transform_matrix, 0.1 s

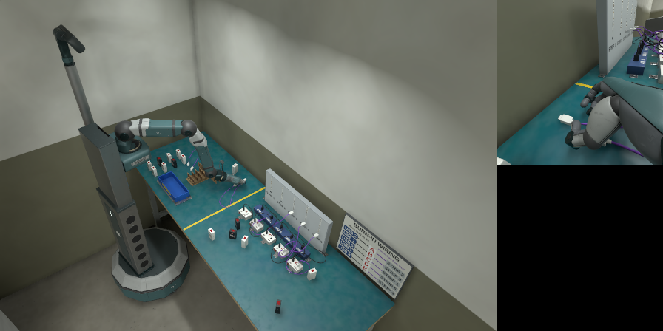R 601 -358 29, 76 10 -64, 13 -99 0, 18, tips 17 24 107, 17 70 108, 7 43 74. Base. Camera -583 -1611 1617, 54 54 -65, 71 -70 1
matrix: 0.637 0.134 0.759 0.601 0.084 -0.991 0.104 -0.358 0.766 -0.002 -0.643 0.029; gripper: 0.018; thumb: 0.017 0.024 0.107; index: 0.017 0.070 0.108; middle: 0.007 0.043 0.074
base: 0.000 0.000 0.000

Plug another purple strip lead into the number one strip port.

matrix: 0.636 0.151 0.757 0.617 0.095 -0.988 0.117 -0.359 0.766 -0.002 -0.643 0.020; thumb: 0.016 0.024 0.107; middle: 0.007 0.043 0.075
